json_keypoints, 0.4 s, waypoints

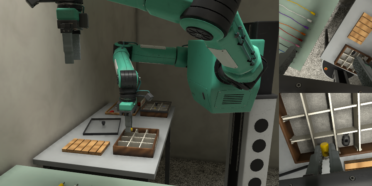R 462 90 59, 0 0 -100, 29 96 0, 13. L 622 343 374, 0 0 -100, 0 -100 0, 110. Camera 508 1000 419, -10 -97 -22, -99 10 -1
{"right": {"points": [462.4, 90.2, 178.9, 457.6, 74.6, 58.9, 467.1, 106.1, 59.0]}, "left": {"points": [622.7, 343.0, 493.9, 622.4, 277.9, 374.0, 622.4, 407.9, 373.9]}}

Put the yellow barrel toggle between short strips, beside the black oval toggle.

{"right": {"points": [462.4, 90.3, 152.9, 459.4, 80.9, 32.9, 465.2, 100.0, 32.9]}, "left": {"points": [622.5, 343.0, 493.7, 623.0, 277.9, 373.7, 621.3, 407.9, 373.7]}}
